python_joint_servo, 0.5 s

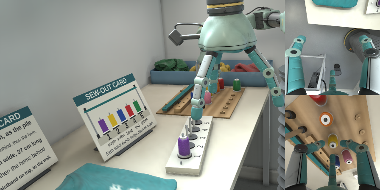R joints 90 100 -96 100 -123 101 61, 288 -612 95, 0 0 -100, 4 100 0, 45, tips 0 -31 146, 27 15 147, -26 15 146. L joints 115 42 -98 73 -121 130 -105, 554 318 322, 0 0 -100, 0 -100 0, 142, tips 0 82 147, 71 -41 147, -71 -41 147. Torso joints 322. Camera 753 823 506, -9 -95 -29, -99 12 -11
right.servo_j([1.580, 1.738, -1.684, 1.739, -2.139, 1.770, 1.060])
right.gripper.move(0.045)
right.move_thumb(0.000, -0.031, 0.146)
right.move_index(0.027, 0.015, 0.147)
right.move_middle(-0.026, 0.015, 0.146)
left.servo_j([2.010, 0.726, -1.718, 1.276, -2.118, 2.268, -1.831])
left.gripper.move(0.142)
left.move_thumb(0.000, 0.082, 0.147)
left.move_index(0.071, -0.041, 0.147)
left.move_middle(-0.071, -0.041, 0.147)
torso.move(0.322)

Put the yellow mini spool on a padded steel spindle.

right.servo_j([1.575, 1.735, -1.699, 1.743, -2.131, 1.745, 1.079])
right.gripper.move(0.046)
right.move_thumb(0.000, -0.030, 0.146)
right.move_index(0.026, 0.015, 0.147)
